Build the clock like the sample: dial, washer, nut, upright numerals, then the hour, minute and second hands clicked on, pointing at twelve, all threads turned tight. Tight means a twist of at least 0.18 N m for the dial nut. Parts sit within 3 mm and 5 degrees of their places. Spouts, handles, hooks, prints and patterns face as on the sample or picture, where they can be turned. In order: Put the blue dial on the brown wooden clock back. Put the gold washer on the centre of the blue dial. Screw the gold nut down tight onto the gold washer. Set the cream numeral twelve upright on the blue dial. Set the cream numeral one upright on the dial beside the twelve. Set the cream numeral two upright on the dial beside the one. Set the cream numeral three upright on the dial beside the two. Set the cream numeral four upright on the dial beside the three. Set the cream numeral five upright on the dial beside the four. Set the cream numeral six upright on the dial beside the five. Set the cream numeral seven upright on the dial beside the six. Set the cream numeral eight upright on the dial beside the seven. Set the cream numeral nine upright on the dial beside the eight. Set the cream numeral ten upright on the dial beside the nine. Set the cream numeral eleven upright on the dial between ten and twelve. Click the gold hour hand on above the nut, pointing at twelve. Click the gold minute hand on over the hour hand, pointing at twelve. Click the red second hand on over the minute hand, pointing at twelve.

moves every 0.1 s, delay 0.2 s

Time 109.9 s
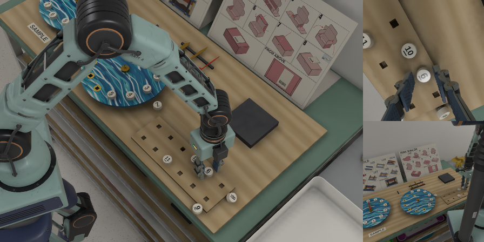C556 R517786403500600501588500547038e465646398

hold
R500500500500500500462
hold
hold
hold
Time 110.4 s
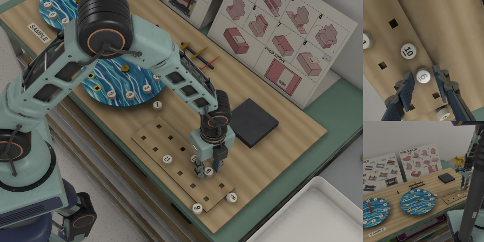C556 R517786403500600501588500547036e465646398

hold
hold
R500496500
R500489500
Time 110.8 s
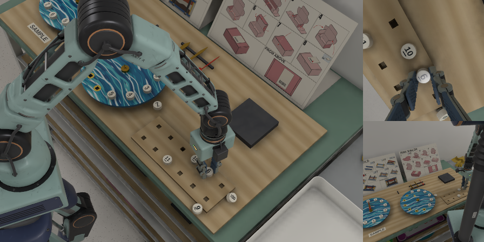C556 R517786403500600501588500547024e466646398

R497482502
R491477507
R482474516
R470475526e467479513
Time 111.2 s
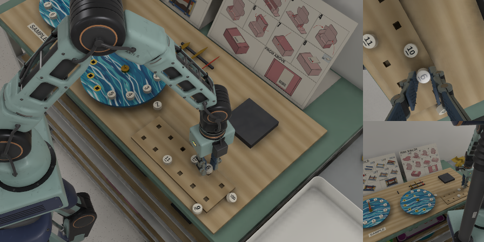C556 R516781404500600501589499547024e463644398

R461480533499500500500e465480515
R458484536e467483512
R457488536e470486510
R457492537
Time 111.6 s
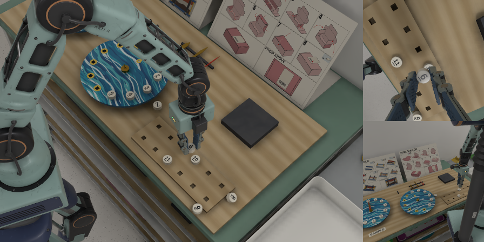C556 R503771416501600500589499547024e449635402

R457494538
R456495538
R456496537
R456498537
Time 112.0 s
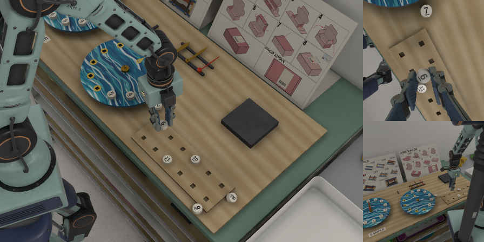C556 R484767432501600500589499547024e437630406

R456499538
R456500538
R457502537
R457504537
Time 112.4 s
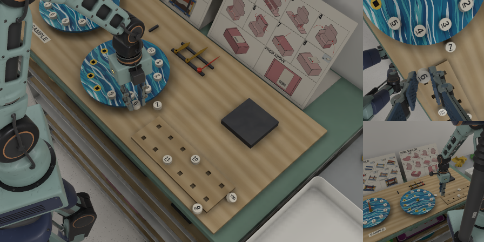C556 R465766449501600500588499547024e428628410

R457506537
R456509537
R461513532
R472516524
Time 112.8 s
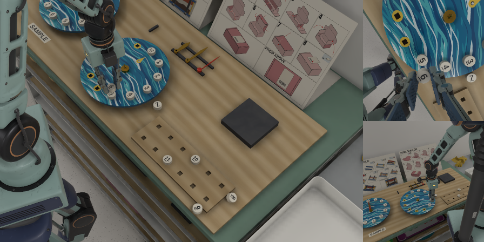C556 R446768466500600500588500547024e423629417

R483517515501500500500
R493517506
R499513501
hold
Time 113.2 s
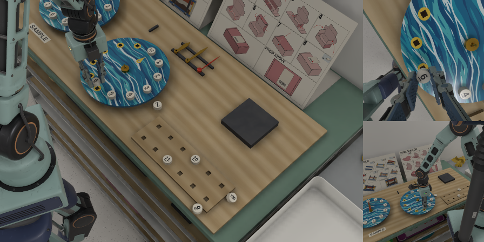C556 R436775475501600500588499547024e422633427

hold
R500500500
hold
R500502500
